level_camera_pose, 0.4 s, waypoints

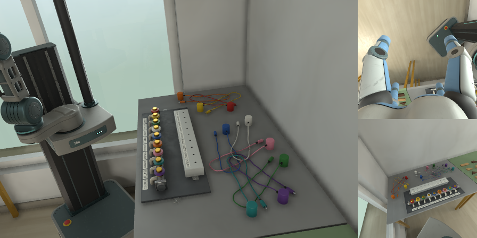R -722 460 697, 0 100 0, 77 0 63, 160, tips 0 -93 158, 93 0 158, 0 93 158, -93 0 158. Base. Camera 782, -5 52 85, 100 10 0
R320615424500600500577500563160t500500500i500500500m500500500r500500500 B500500500

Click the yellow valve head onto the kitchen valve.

B544500500
